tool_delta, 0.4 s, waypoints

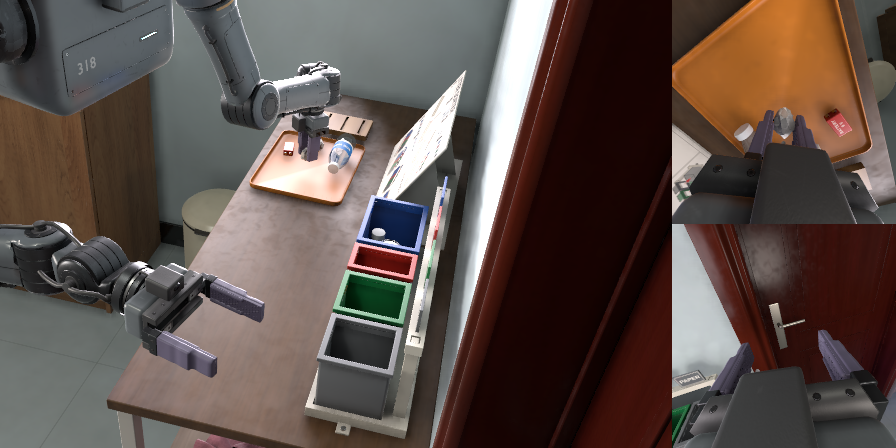R -70 629 615, 90 4 -44, -44 0 -90, 94. L 12 962 1607, 0 100 1, -58 -1 81, 30. Base. Camera 1797, 5 59 80, 100 -9 0

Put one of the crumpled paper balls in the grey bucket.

L566421452501500551492 B500500500
